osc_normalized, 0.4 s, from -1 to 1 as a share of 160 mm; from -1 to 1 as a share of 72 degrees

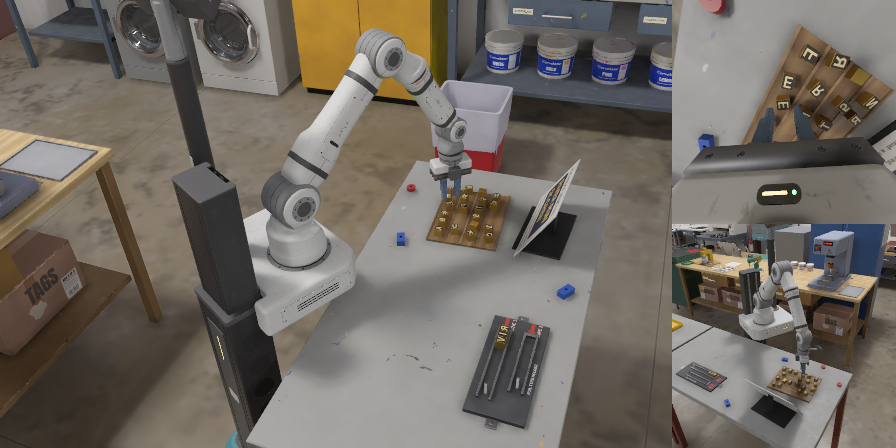R 585 -14 66, 0 -1 -100, 91 -42 1, 27. Base. Camera -589 -1168 1244, 44 66 -61, 79 -60 -9

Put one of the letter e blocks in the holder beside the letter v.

[0.000, 0.004, -0.049, 0.000, 0.000, 0.000, 0.50, 0.000, 0.000, 0.000]
